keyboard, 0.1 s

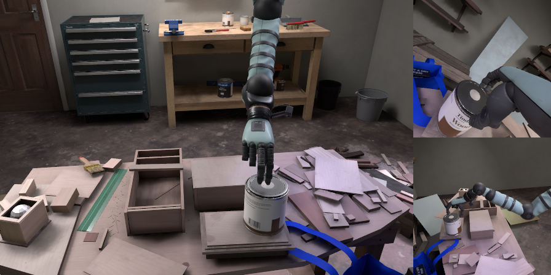R 139 482 717, -3 96 -28, -11 -28 -95, 65, tips 14 7 125, 24 87 126, 5 87 125, -11 40 66, -27 37 59. Base. Camera 662, 0 47 88, 100 1 0

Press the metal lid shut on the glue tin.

-
